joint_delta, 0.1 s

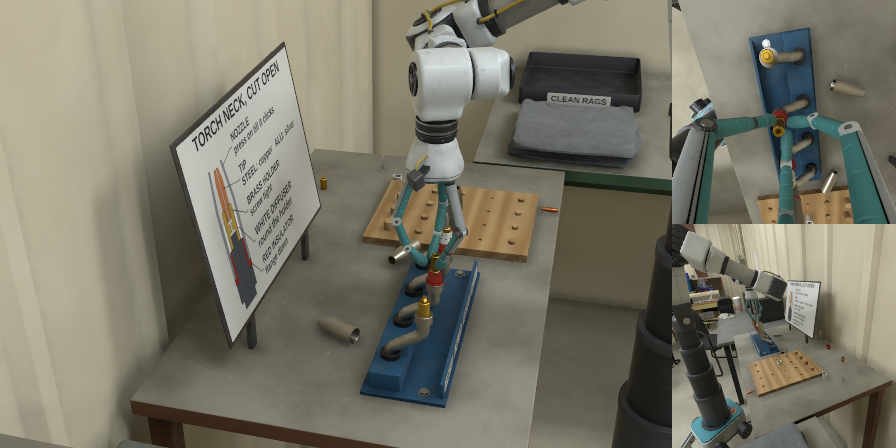R joints 54 33 -74 125 61 -103 153, 431 -52 167, 1 -1 -100, 37 -93 1, 14, tips 0 -18 198, 9 5 198, -7 8 198. Torso joints 502. Base. Camera 831 1052 869, -20 -86 -48, -97 24 -2

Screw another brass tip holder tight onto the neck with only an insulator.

R548513449504527540128508t500494500i501502501m494499501 B500500500
